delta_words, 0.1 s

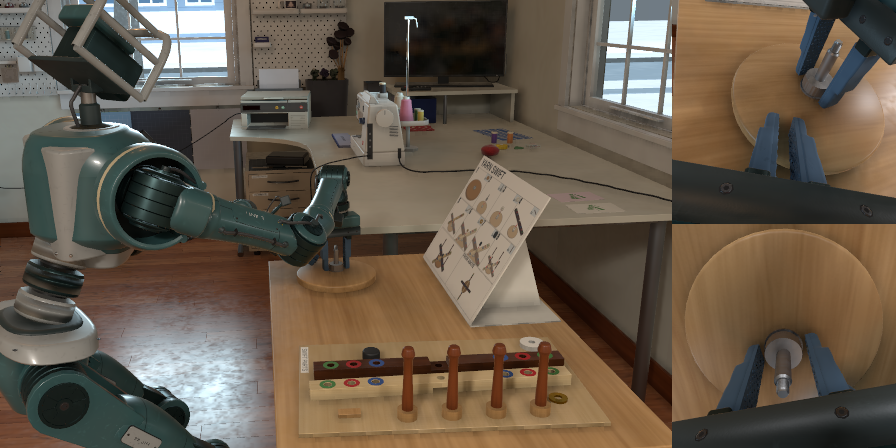R -9 586 1625, 1 100 -1, -95 0 -30, 41. L -67 589 1675, 82 51 -27, -30 -1 -95, 12. Base. Camera 625, 0 29 96, 100 1 0

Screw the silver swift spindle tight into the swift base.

R right 0 tipaway 0 open 6 L left 1 down 5 tipleft 1 open 1
